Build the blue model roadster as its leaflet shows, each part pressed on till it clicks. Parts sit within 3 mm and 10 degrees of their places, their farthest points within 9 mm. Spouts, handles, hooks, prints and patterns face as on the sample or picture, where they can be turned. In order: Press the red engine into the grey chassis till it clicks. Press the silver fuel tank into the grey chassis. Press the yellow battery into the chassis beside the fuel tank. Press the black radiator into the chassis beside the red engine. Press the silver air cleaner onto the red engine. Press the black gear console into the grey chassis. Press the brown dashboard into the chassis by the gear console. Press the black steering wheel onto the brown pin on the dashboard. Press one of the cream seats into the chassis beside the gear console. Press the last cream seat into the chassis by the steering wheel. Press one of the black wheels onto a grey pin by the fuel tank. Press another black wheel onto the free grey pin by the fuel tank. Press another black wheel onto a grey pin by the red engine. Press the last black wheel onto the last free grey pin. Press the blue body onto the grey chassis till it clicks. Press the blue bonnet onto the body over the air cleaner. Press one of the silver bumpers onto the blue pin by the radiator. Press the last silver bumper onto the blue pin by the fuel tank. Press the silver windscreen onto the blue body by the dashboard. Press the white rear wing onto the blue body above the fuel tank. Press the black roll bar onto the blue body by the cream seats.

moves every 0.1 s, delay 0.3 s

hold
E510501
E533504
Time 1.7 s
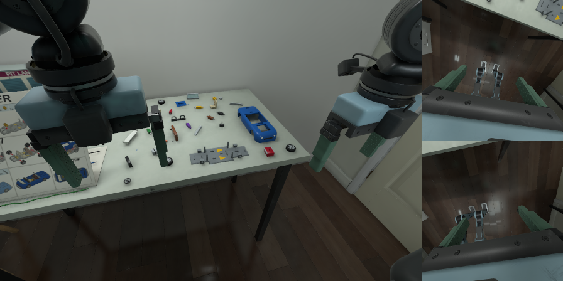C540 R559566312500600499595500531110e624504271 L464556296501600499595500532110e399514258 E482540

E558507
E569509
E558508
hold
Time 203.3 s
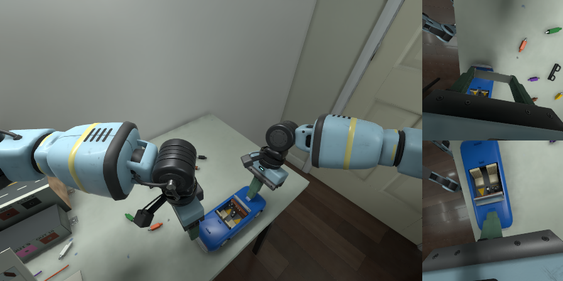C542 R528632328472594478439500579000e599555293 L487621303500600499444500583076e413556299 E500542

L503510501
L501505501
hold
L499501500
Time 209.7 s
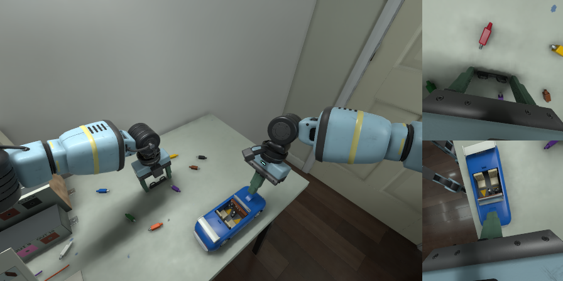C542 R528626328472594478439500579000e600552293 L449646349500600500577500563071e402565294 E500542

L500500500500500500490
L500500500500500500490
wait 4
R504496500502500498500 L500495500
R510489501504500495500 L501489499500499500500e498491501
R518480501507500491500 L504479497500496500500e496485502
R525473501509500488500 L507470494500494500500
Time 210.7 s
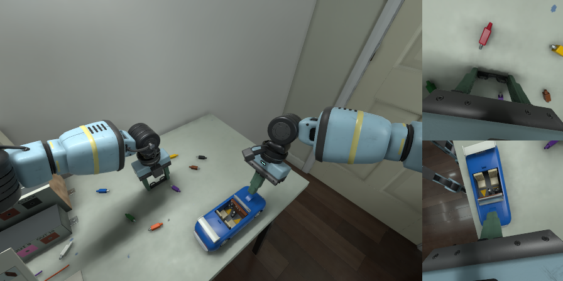C542 R528626328473594479439500579000e601551292 L449646349499600500577500563065e402565294 E500542

R530468502510501486500e513468490 L513462490500489500500
R530467503511501486500e510468490 L519458486500484500500
R521476502508500490500 L525466481500479500500
R511488501504500494500 L531477477499475500500
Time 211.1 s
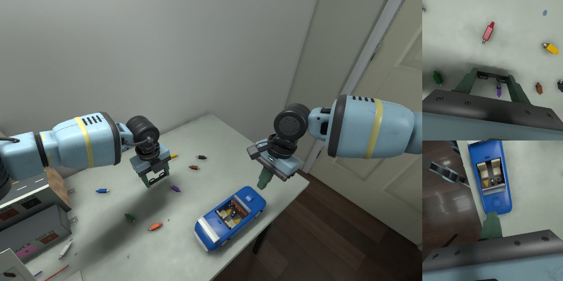C542 R537616328487599490439500579000e606540289 L451635347499600501572500569065e400557294 E500542

R505496501 L536488474499471499500
L539496472500468499500
L540500470500466500500
L541500470500466500500
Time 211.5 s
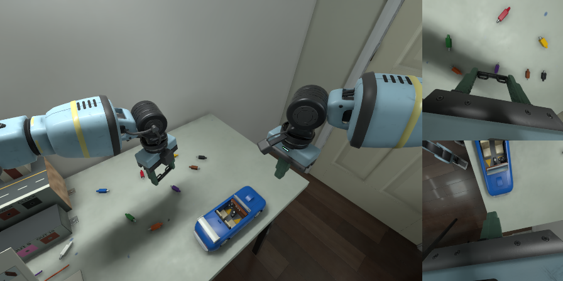C542 R545607329500600500439500580000e608534287 L463621339499600500545500589065e403552296 E500542

L541502470500467499500
L541504470500467499500
L539506471500468499500
L536508473500470499500
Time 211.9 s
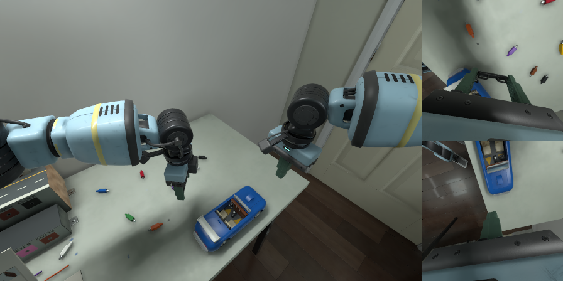C542 R545607329500600500439500580000e608534287 L481621325499600500496500600065e412554299 E500542

L530510478500475499500
L523512483500481499500
L513513490500488500500e513506501
L505513496500494500500e507504500
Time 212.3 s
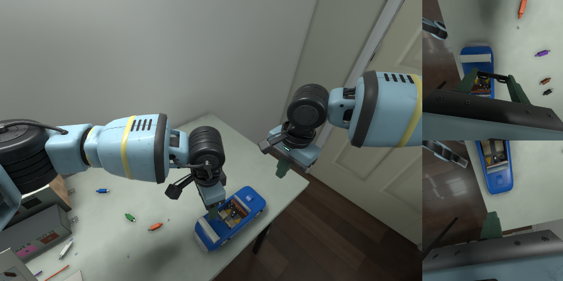C542 R545607329500600500439500580000e608534287 L498624313500600500452500588065e424558301 E500542

L501509500
L500504500
L500502500
L500501500
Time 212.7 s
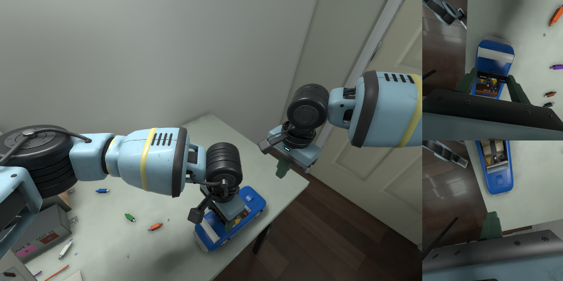C542 R545607329500600500439500580000e608534287 L503629309500600500439500579065e428560301 E500542

hold
hold
hold
L500502500499500501500
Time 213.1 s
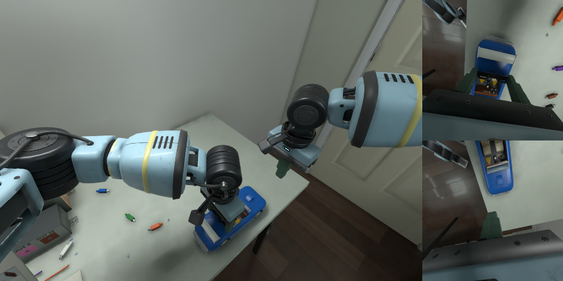C542 R545607329500600500439500580000e608534287 L503630309500600500439500579065e428561301 E500542

L499505500499501501500
L500507499
L500507500
L500509500
L500510500
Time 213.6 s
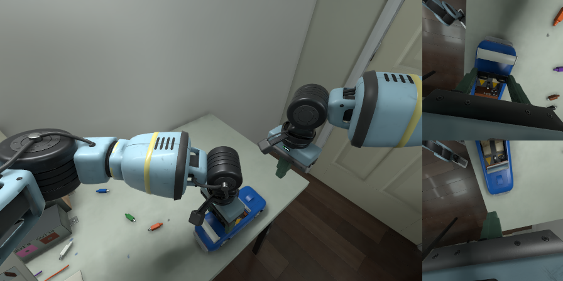C542 R545607329500600500439500580000e608534287 L503632309499600499439500580065e429562301 E500542

L500509500
R500500500 L500509500
L500510500499500501500
hold
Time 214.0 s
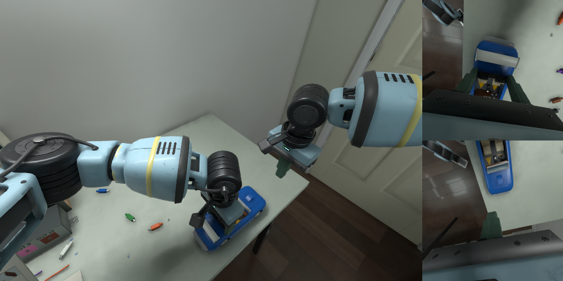C542 R545607330500600500439500580000e608534287 L503635310499600499439500580065e429563301 E500542

L500510500500500500500
hold
R500500501500500500540 L500509500
R500500501500500500540 L500505500
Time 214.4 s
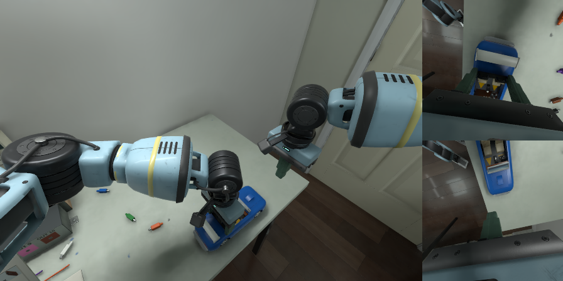C542 R545607330500600500439500580000e608534287 L503635310499600499439500580065e430563301 E500542

R500500501500500500540 L500501500500500500510
R500499501500500500540 L500500499500500500508
R500499501500500500540
R500499500500500500540 L500499500
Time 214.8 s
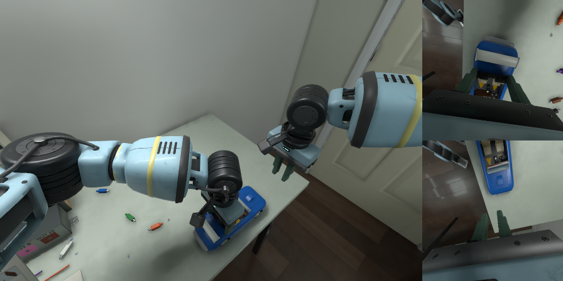C542 R545607329500600500439500580035e608534287 L503634309499600499439500580071e429563301 E500542

R500500499500500500536
hold
hold
L500496500
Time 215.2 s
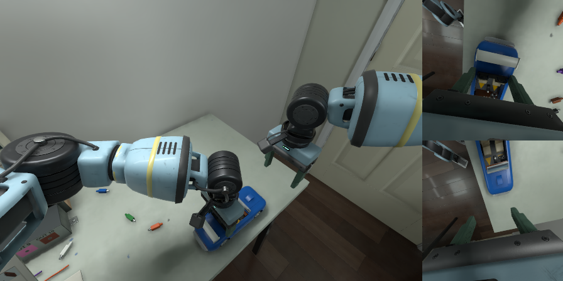C542 R545607329500600500439500580085e608534287 L503634309499600499439500580073e429563301 E500542

L500490500
L498480500
L494471500500500500527
L486462500
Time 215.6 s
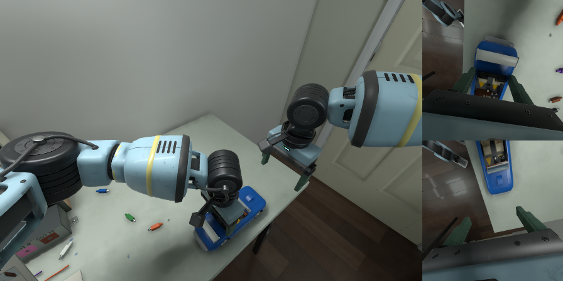C542 R545607329500600500439500580100e608534287 L503633309499600499439500580073e429563301 E500542

L477459500
L470462500500500499500
L468468500
L475478500500500500500
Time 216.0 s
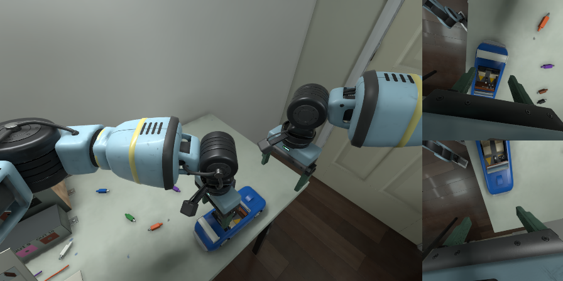C542 R545607329500600500439500580100e608534287 L497617309499600499439500580073e422553301 E500542

L484487500
L492495500
hold
hold
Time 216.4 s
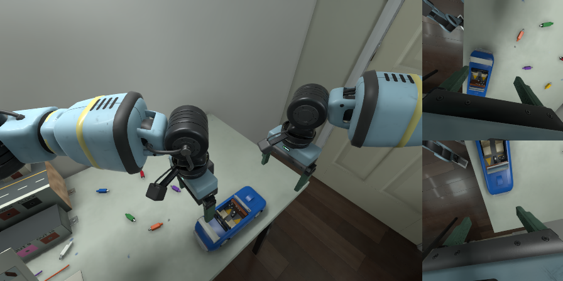C542 R545607329500600500439500580100e608534287 L486606309500600500439500580100e410548299 E500542

hold
hold
hold
hold
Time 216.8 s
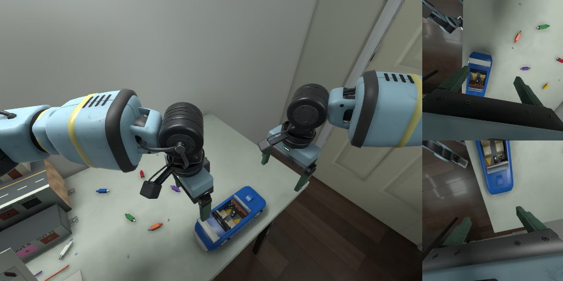C542 R545607329500600500439500580100e608534287 L485606309500600500439500580100e410548299 E500542

hold
hold
hold
hold
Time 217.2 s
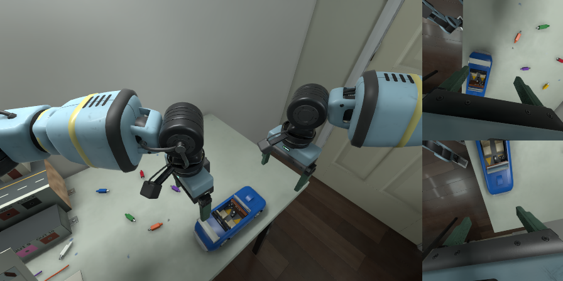C542 R545607329500600500439500580100e608534287 L486606309500600500439500580100e410548299 E500542

done
